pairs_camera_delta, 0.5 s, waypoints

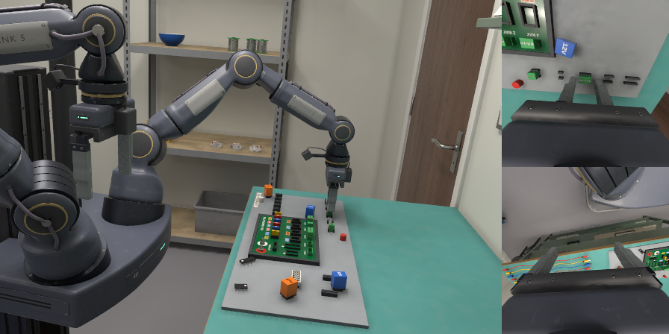R -227 17 702, -7 95 30, 22 -28 93, 110. L 233 109 1303, -7 95 30, 12 -29 95, 36. Base. Camera 526, 7 -95 -30

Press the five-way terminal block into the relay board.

R: position x=+0 y=+0 z=+0 rotation rx=+0.0 ry=+0.0 rz=-0.1 | L: position x=-1 y=+12 z=+4 grip=-36 | base forward=+0 left=+0 turn_left=+0.0
